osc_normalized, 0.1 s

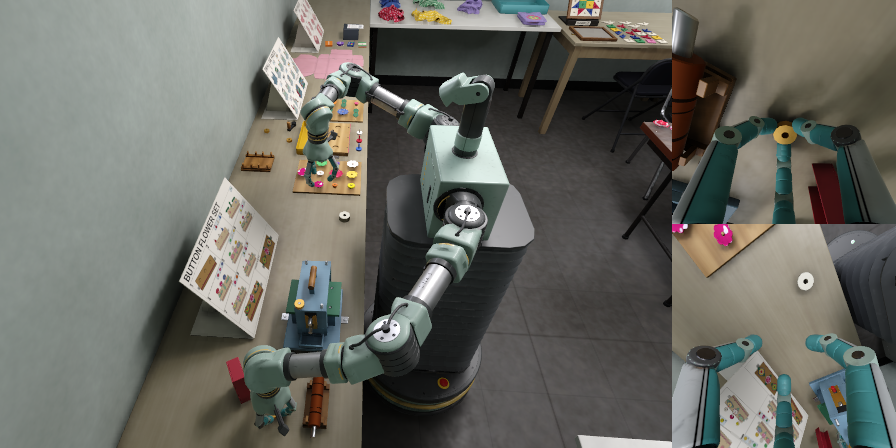R 443 -125 235, 1 -2 -100, -50 87 -2, 57, tips 0 -37 147, 31 18 147, -32 19 147. L 490 560 17, 0 0 -100, 49 87 0, 21, tips 0 19 146, 16 -9 147, -16 -9 146. Base. Camera 311 928 1056, 5 -71 -70, -100 -7 0

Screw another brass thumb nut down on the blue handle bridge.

[0.000, 0.000, 0.000, 0.000, 0.000, 0.000, 0.19, 0.000, 0.000, 0.000, 0.000, 0.000, 0.000, 0.000, 0.000, 0.000, -0.003, -0.012, 0.099, 0.004, -0.003, 0.014, 0.91, 0.000, 0.000, 0.000, 0.000, 0.000, 0.000, 0.000, 0.000, 0.000, 0.000, 0.000, 0.000]
